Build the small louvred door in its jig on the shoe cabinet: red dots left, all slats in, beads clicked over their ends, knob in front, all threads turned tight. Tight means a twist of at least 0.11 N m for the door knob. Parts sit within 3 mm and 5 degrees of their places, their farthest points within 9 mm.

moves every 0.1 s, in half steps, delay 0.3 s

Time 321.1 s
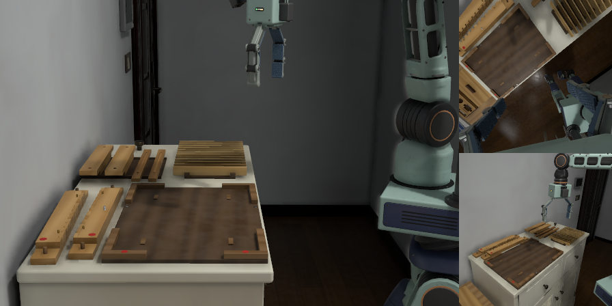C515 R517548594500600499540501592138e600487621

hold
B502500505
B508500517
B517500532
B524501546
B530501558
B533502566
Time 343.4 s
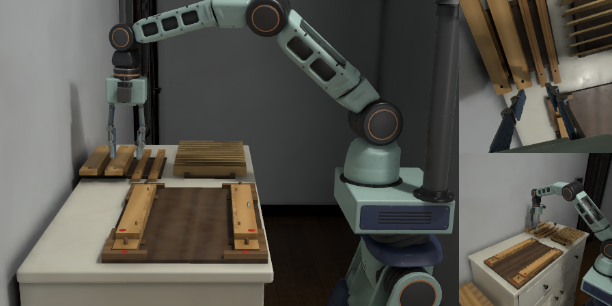C515 R432599651496600499600504501052e517516627

R478506586502500499500
R481514568
R487520550502500499500
R492520528
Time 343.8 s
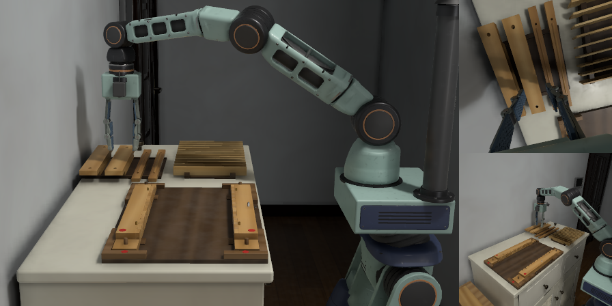C515 R427599672499600499600501501052e509528640

R496516511
R498508501
R500502500
hold
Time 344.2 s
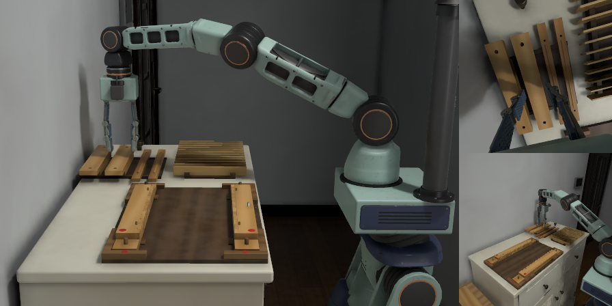C515 R425604679500600500600500501052e506535646

hold
R500508500
R498516501
R497524500
R499526498498500501500
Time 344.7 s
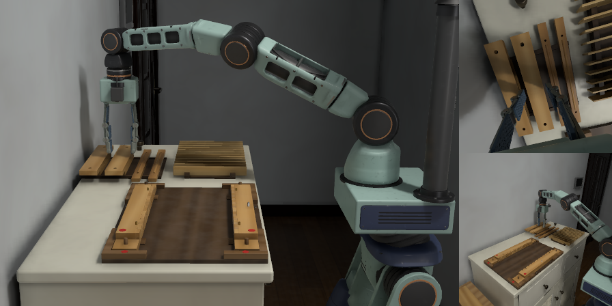C515 R425604679499600500600501501052e506535645

R500522500
R500514500
R500510500
hold
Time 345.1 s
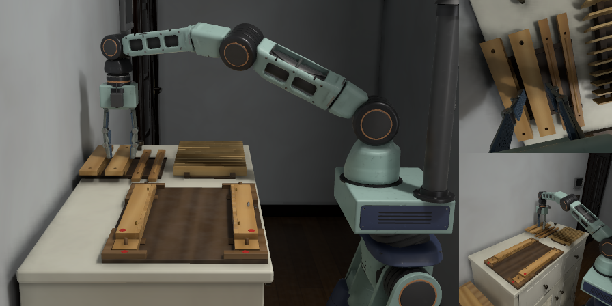C515 R424609679499600499600501501052e505535645

hold
R501498502500500500480
hold
R500500500
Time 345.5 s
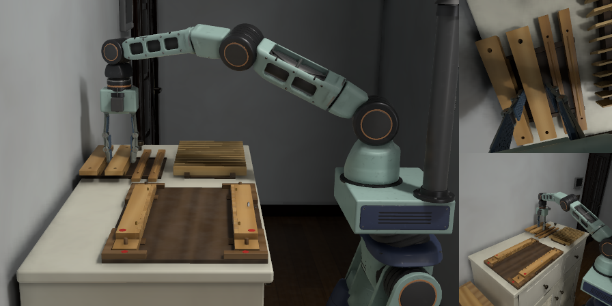C515 R424611679499600499600501501052e505536645

hold
hold
hold
hold
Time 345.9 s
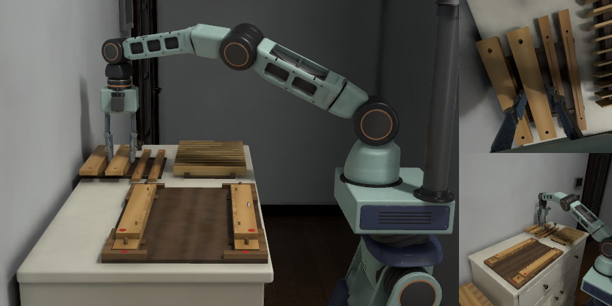C515 R424611679499600499600501501044e505535645

hold
R500490500
R500476500
R502456499
R504442492500498500500
R509444474500492500500
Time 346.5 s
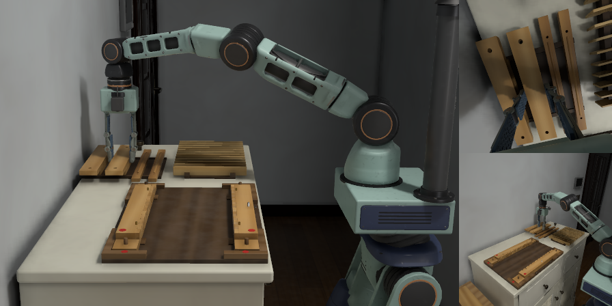C515 R424609679499600499600501501044e506535645

R519460451500484500500
R528478424500478500500
R534490409499472498500
R535496401497470500500
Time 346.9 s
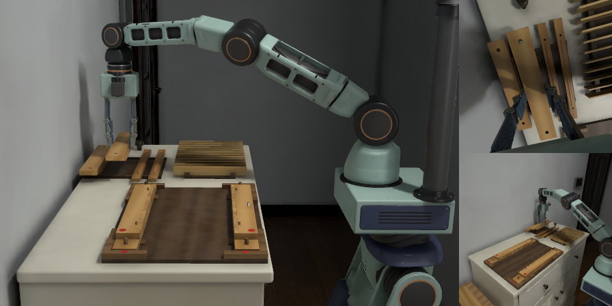C515 R426598675499600499600501505044e509528642

R535498401497470500500
R536498400497470500500
R537498401497470500500
R536498402497470500500
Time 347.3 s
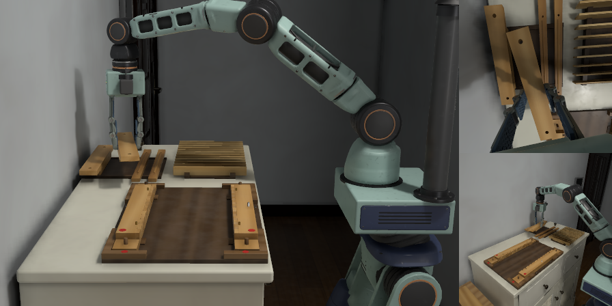C515 R433597655498600498596502526044e518514630

R536498402497470500500
R535500401497470500500
R535500401497470500500
R535498401498468501500
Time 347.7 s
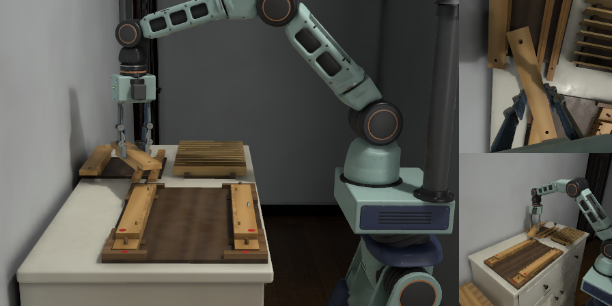C515 R441596633498600496588503548044e528506622

R536498402498470501500
R536498400497470500500
R535498401497470500500e524490470
R536498402498470501500
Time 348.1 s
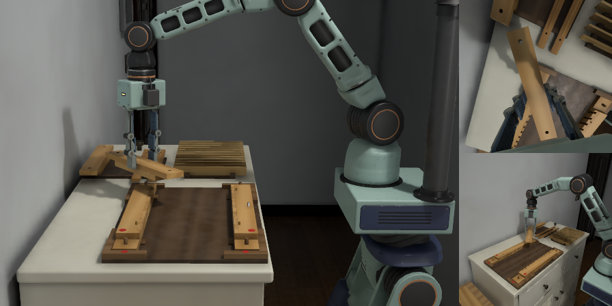C515 R449596612498600495574505567044e535502616

R536500400497470503500
R535500401497470503500
R533498402496470501500
R536498402498470501500
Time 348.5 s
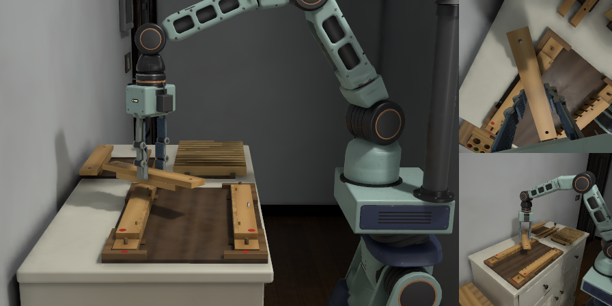C515 R457596589499600494556506582044e540500610

R536500402498470501500
R535500401497470503500
R535500401497470503500
R536500402497470503500
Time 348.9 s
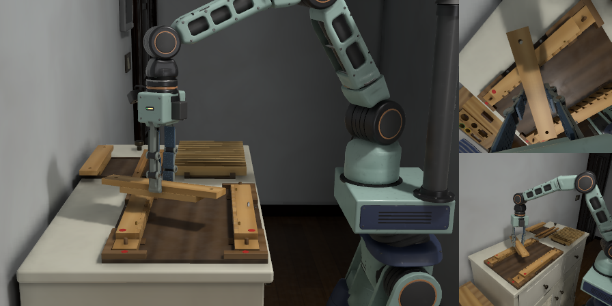C515 R465596568499600492536508593044e543500605

R534500404497470503500
R529506416497474503500
R525514433497480503500
R517528457498486501500
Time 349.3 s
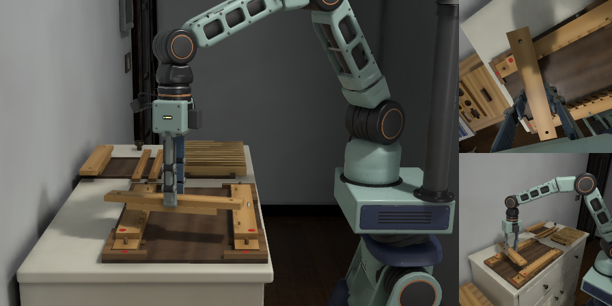C515 R473596546499600490513510599044e543502598

R506534479498494501500
R502530493
R500520500
R501510502
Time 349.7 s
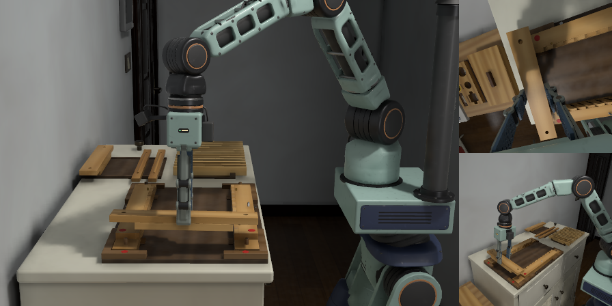C515 R478601533499599490499510599044e542505594

hold
hold
hold
R500502503
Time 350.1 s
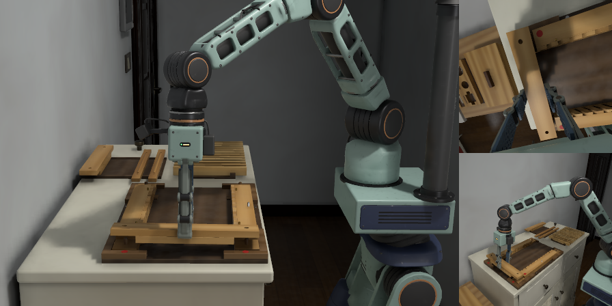C515 R478605533499599489499511599044e542505593

R499506506
R499508506
R500506503
R503504500
R503502500
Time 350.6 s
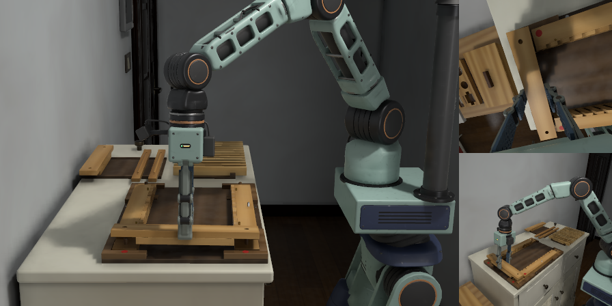C515 R478606534499599489499511599044e541505593

R503502500
R501502502
R500502503
R500502503504500499500
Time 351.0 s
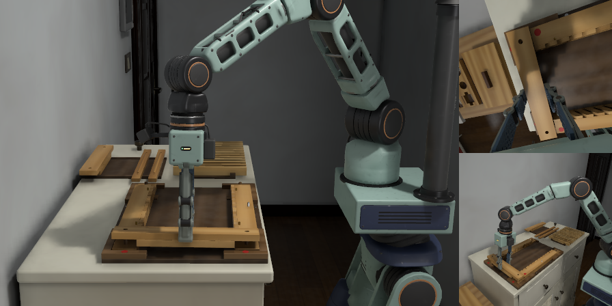C515 R478607534499599489499511599044e541505593

R498502501513500500500
R500502500518500500500
R500504500513500500500
R500506500504500499500
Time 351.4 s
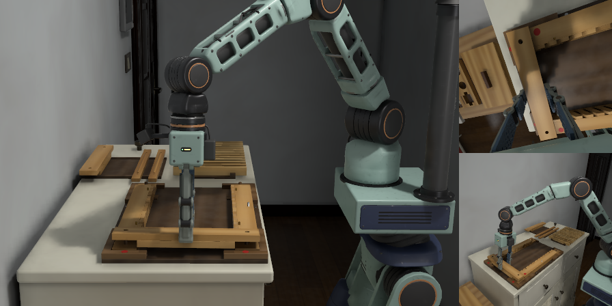C515 R478607534499600491499509600044e541506592

R498508501
R500508500500500500500
R500506500
hold
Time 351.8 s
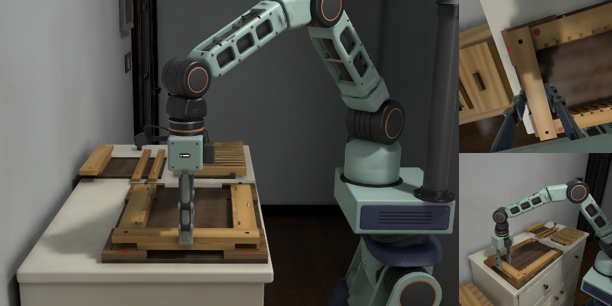C515 R478608534500600499499501600044e540509588

R500504500
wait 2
R500502497
R501500494500500503500
R501502494
R500502497498500501510
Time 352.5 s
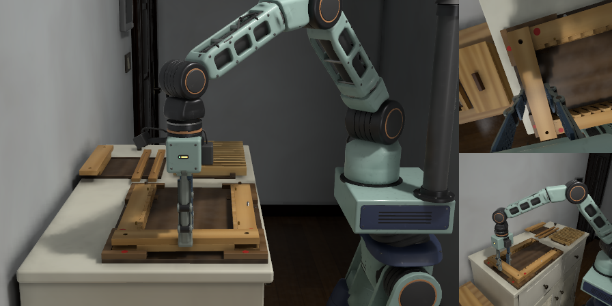C515 R478608534501600499499501600044e539509588

R500502497500500500507
hold
R500500500
hold
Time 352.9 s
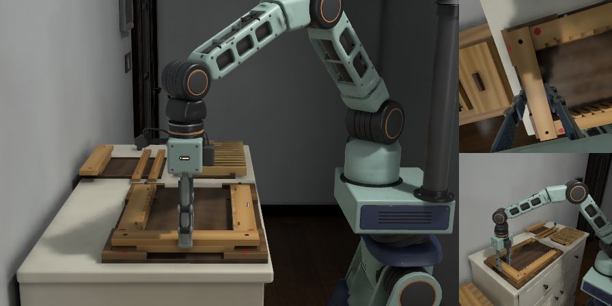C515 R478609533499600499499501600048e540509588

hold
hold
R500480500
R506462501
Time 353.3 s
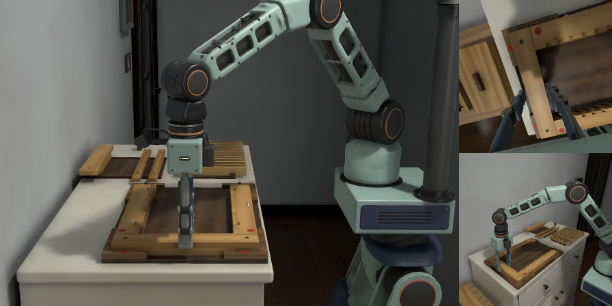C515 R478609533500600499499501600051e540509588

R528464503
R555478501498500501462
R578492500501500502500
R582500502501500502500
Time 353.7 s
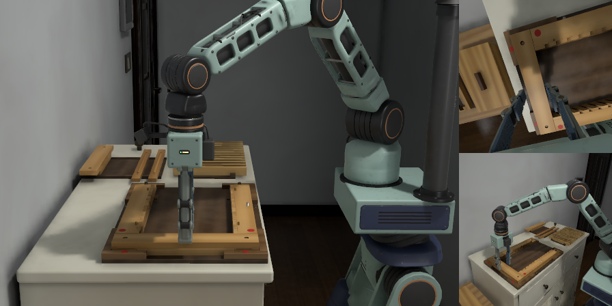C515 R479604533499600499499501600051e543507589

R562506500
R535508502
R516512500
R506516498
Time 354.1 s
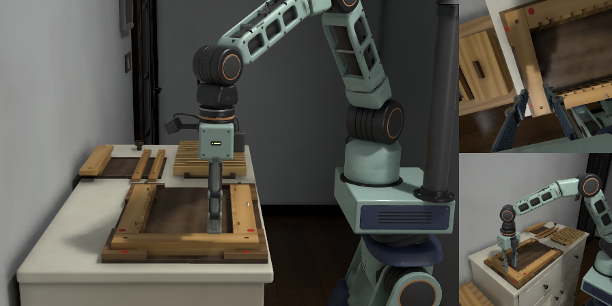C515 R495603533498600499499501600027e552500593

R504520499
R503522500
R501524502
R500524500
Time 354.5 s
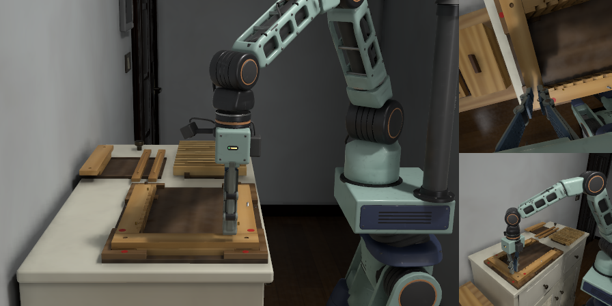C515 R498605533498600499499501600013e553500593

R500530500
R497536500
hold
hold
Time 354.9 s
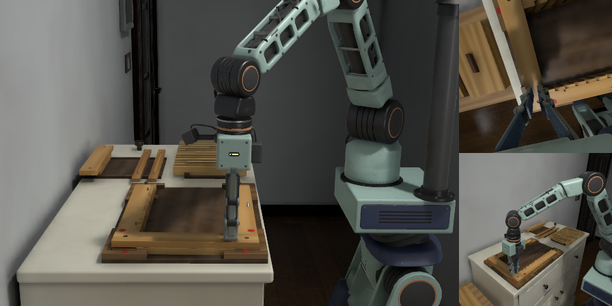C515 R499607533498600499499501600013e552500592

R498536501501488502500
R498536501501480502500
R498536501501496502500
R496504495500504500500
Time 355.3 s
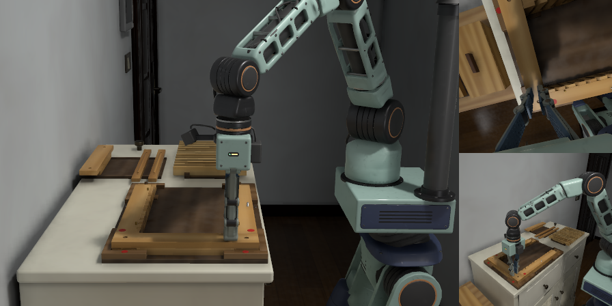C515 R499607533499600499498501600013e552500592

hold
hold
hold
hold
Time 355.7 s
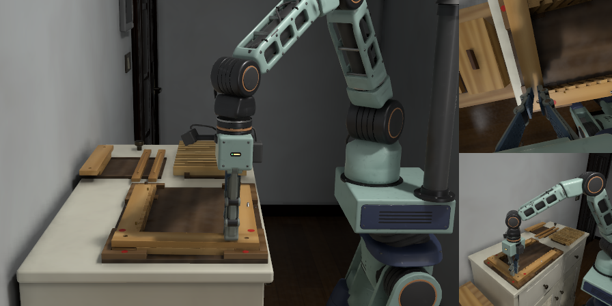C515 R499607533499600499494501600013e552500593

R498494501
R500482503
R499470506
R499466514
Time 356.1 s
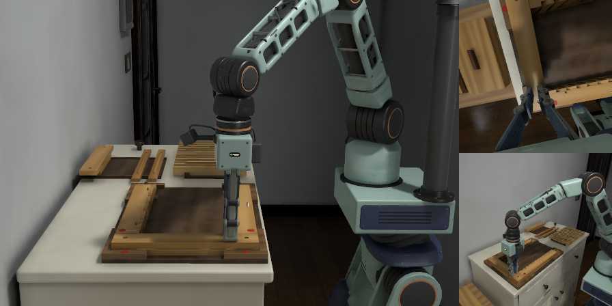C515 R499607533498600499494501600013e552500593

R497474537
R493484560
R490492584502502499500
R490498597
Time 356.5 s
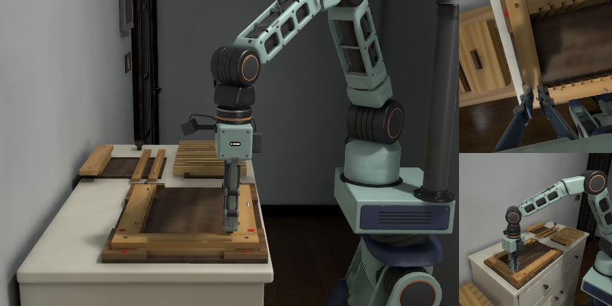C515 R498601535498600498494501600013e555497597

R491500604
R492500606
R491500604502502499500
R489502603
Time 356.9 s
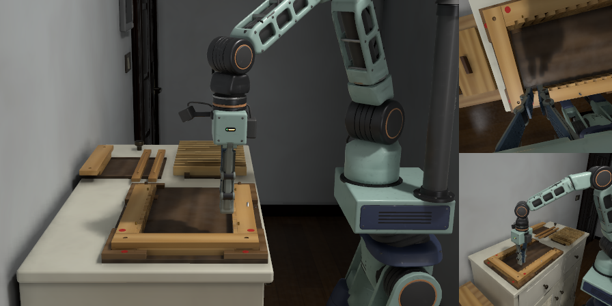C515 R496600554498600499494501600013e559492607

R488502604502502499500
R489500606
R491500604
R491500604502502499500
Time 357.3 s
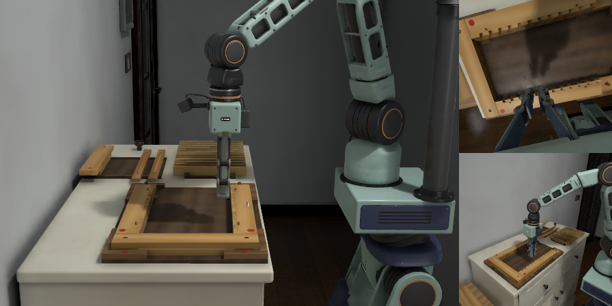C515 R494600577498600499495501600013e563489616

R489500603
R489500603
R491500604503502500500
R491500604
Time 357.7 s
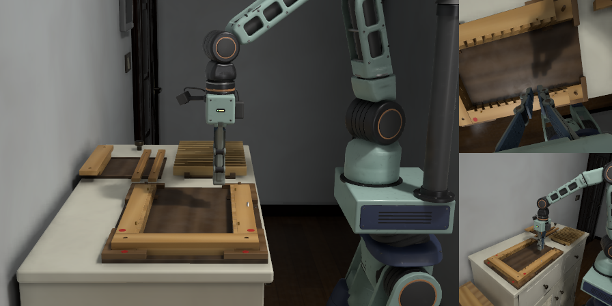C515 R492600600499600499497501600013e566488623

R489502603
R489502603502502499500
R489500603
R489500603
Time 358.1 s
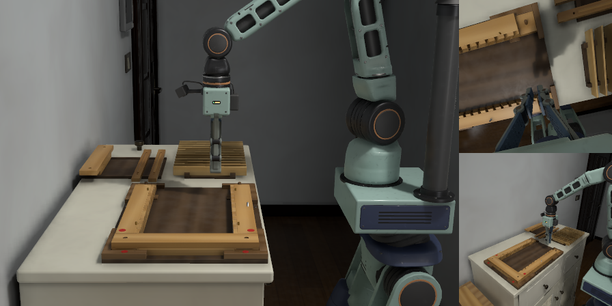C515 R489600623499600499498501600013e566488626

R493504597
R492508590503502500500
R494516570
R494524549
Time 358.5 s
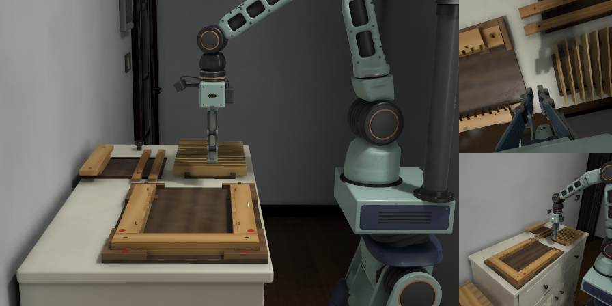C515 R487600646499600499498501600013e561489629

R498524525
R499520511
hold
R500504500
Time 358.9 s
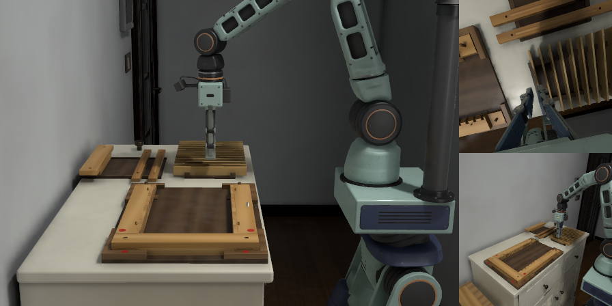C515 R485604660500600500499500600013e555491632

hold
hold
R499504498
R499510498498500501500
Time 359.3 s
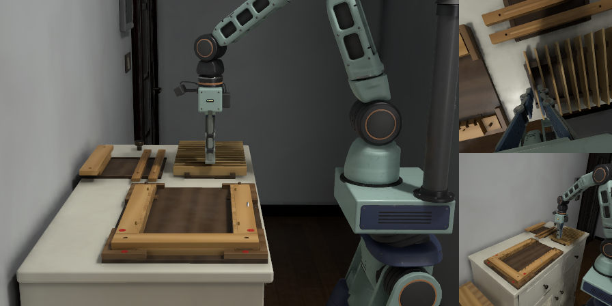C515 R485606661499600500499500600013e555491632

R499518498e488504495
R500522500
R500518497
R502512499
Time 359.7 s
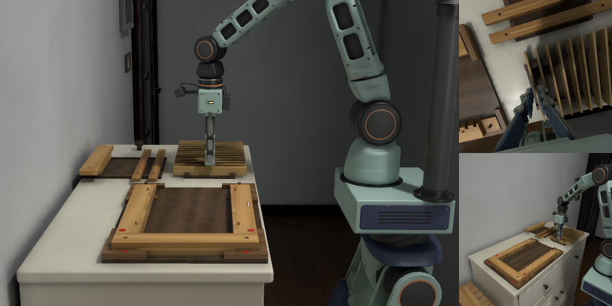C515 R485608661499600500499500600013e553491631

hold
hold
R498500501499500498487
hold
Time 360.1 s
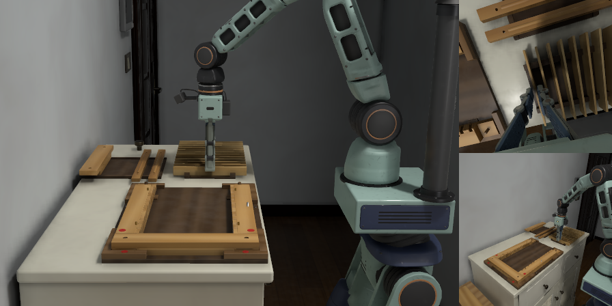C515 R485611660499600500499500600013e552492631

R500500500
hold
hold
hold
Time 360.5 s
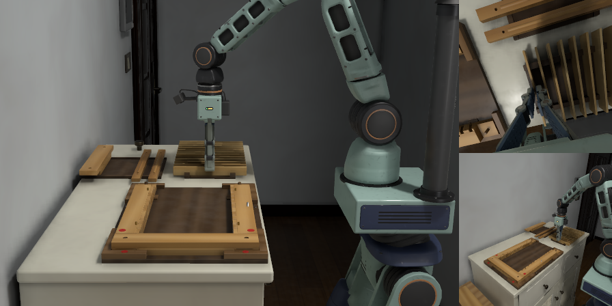C515 R485611660500600499499501600004e551492631

hold
hold
R500490500
R500476500
R499456496
